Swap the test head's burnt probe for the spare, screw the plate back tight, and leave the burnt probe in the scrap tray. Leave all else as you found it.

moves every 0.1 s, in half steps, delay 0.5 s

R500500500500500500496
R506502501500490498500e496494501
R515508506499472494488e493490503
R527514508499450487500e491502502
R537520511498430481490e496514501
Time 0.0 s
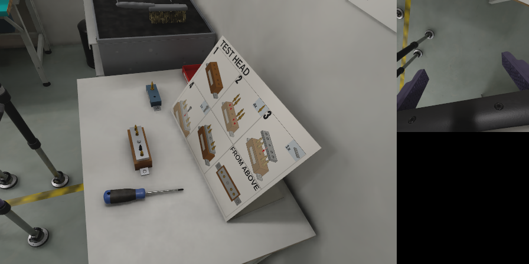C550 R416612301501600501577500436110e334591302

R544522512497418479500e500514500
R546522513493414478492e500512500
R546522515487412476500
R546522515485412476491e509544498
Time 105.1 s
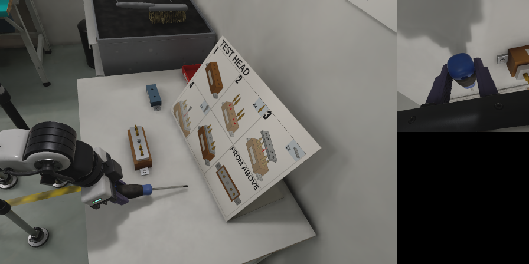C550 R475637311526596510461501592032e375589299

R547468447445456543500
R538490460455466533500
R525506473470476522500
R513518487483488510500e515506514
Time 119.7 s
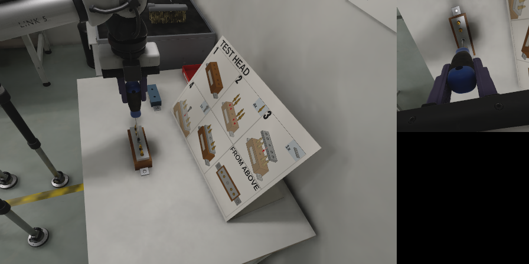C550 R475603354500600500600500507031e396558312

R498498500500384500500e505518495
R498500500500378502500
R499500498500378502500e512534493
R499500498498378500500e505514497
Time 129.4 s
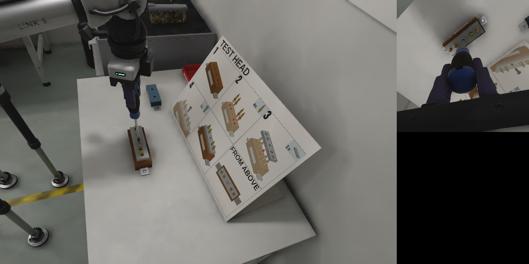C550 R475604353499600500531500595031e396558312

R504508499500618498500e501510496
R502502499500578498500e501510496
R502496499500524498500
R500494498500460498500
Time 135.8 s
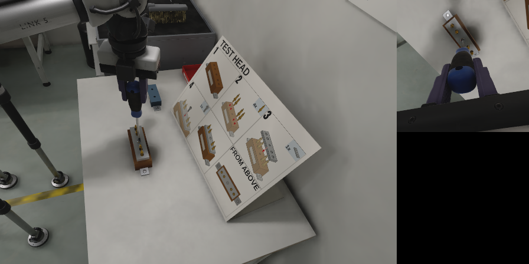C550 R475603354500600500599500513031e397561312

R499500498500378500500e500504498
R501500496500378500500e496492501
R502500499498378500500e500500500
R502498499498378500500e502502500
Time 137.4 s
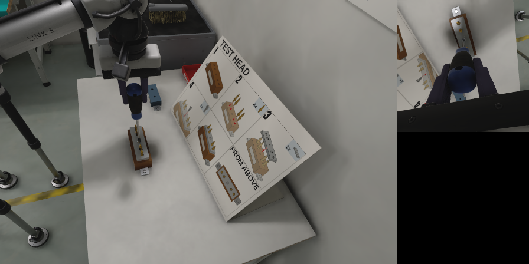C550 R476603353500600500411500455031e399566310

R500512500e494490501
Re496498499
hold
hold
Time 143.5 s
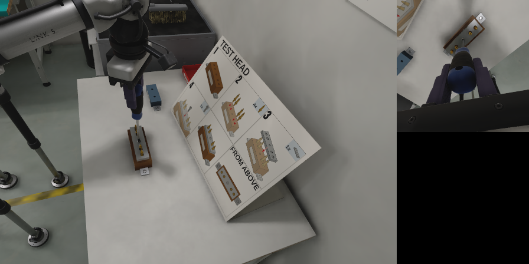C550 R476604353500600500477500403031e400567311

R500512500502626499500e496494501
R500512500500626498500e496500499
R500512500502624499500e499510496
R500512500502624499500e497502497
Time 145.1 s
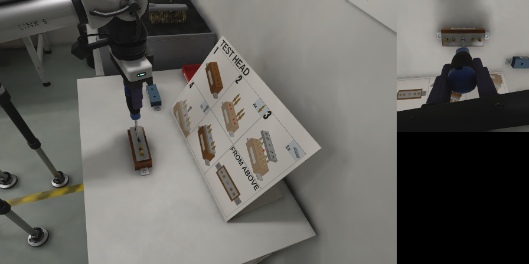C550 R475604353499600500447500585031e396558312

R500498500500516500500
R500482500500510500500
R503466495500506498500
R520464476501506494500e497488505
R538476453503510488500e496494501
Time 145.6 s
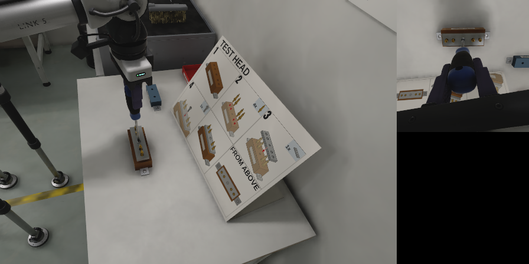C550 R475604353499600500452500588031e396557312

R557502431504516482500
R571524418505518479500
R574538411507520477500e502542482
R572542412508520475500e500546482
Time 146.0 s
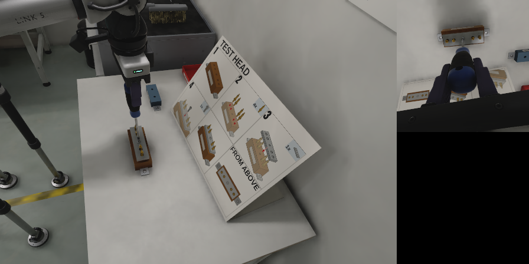C550 R475600352500600500458500591031e395555313

R553550422508516473500e484552474
R531562437509512471500e463562465
R503566460509508471500e439558461
R480566479506504473500e426554464
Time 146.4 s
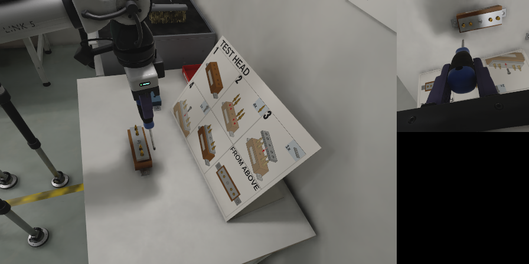C550 R488601338513599503468501595031e395561311

R460560488505500477500
R447556490505498481500
R439554488504500484500
R438566485503500488508e413552486
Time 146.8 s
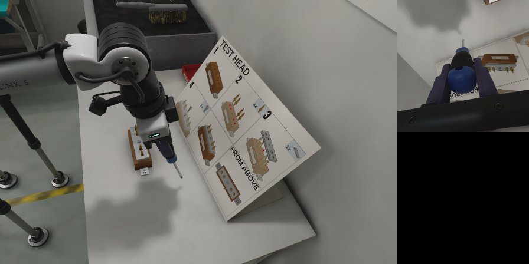C550 R497612323532595507479500598031e389572304

R442574486502500490500e415550492
R447580488502500492500e427554497
R453580489501500494500
R463578491501500494500e450550505
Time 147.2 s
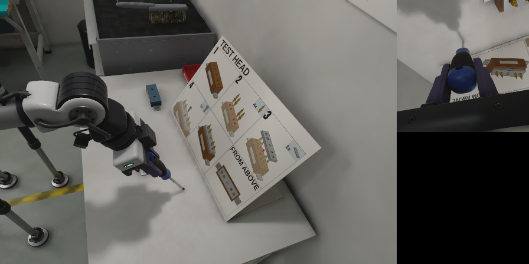C550 R488623321547588510479500598032e370583299

R475572494
R484556496
R492540498500500500500
R496528499500500500516
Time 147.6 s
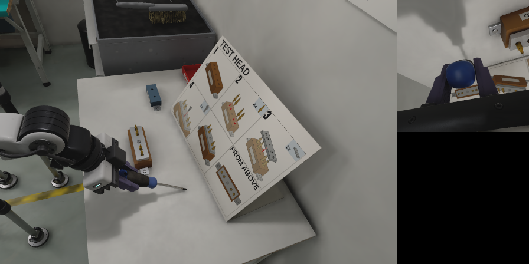C550 R477638318554584511479500598032e355594298

R498514500
hold
hold
hold
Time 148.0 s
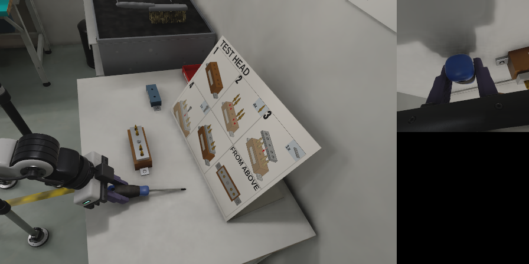C550 R472651317556582512479500598032e349602299

hold
hold
R490486498
R479470495
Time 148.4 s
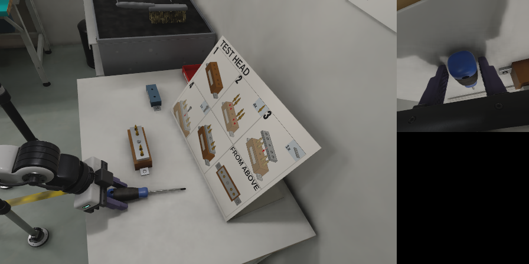C550 R471654317556582512480500598048e349603299

R463446491498498500500e464466504
R454432493492492498511e457456506
R452426503473474500500
R453430516454454502523
R462436524441438507500
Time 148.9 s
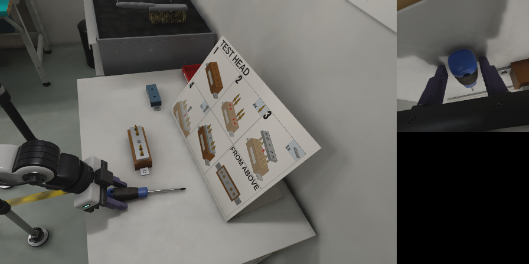C550 R470652317556582512479500598048e347602299

R467444527436430510512e492422506
R470448530434428511500e504424509
R470450530435426514512e501424513
R470450530439426516500e505426515
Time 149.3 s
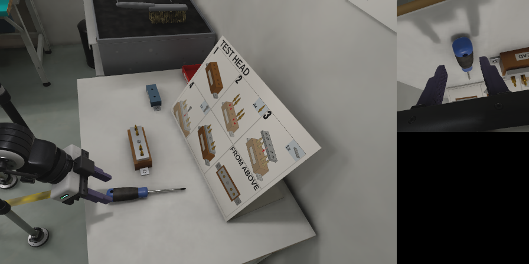C550 R461639317555583508468512594063e339591301

R471448528440426521511
R471448528441428523500
R473452529445432524505e515470506
R478464522458446521500e514488501
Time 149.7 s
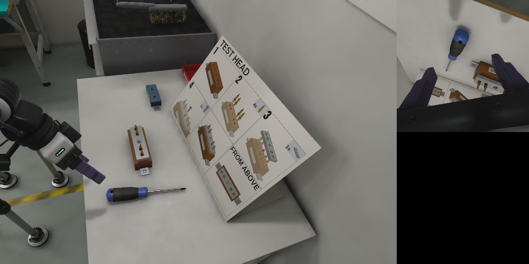C550 R454627322549587495428544554089e338576303

R487476513472462516500e510488502
R492488506486480509500e505486505
Re502496500
R500500500500500500500
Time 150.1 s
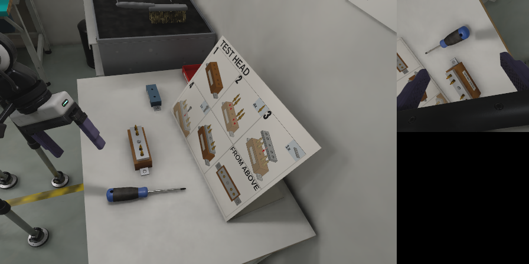C550 R448617328542589480409541490110e340564306

hold
hold
hold
hold
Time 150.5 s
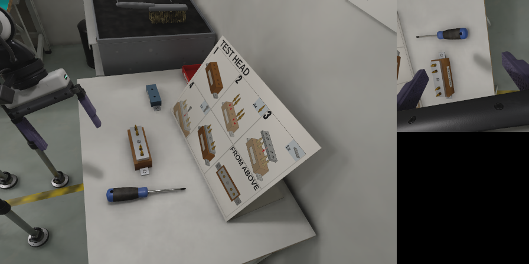C550 R445612331539588474412528462110e341562306

hold
hold
hold
hold
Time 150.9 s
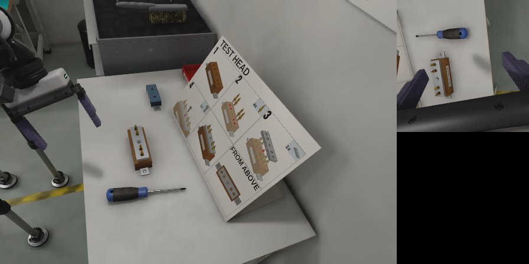C550 R445612331539588474412528462110e341562306

hold
hold
hold
hold
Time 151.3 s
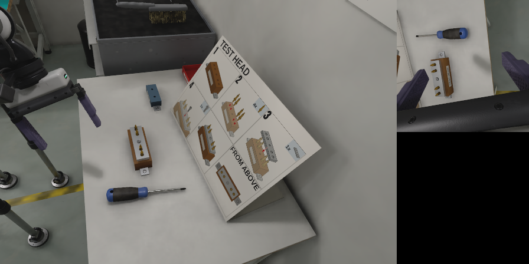C550 R445612331539588474412528462110e341562306

hold
hold
hold
hold
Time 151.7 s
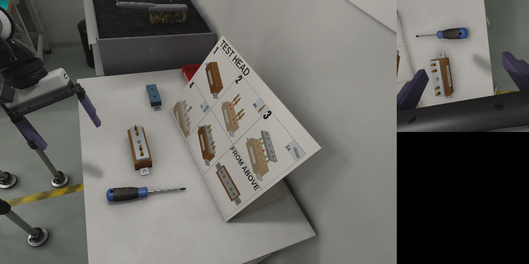C550 R445612331539588474412528462110e341562306

done
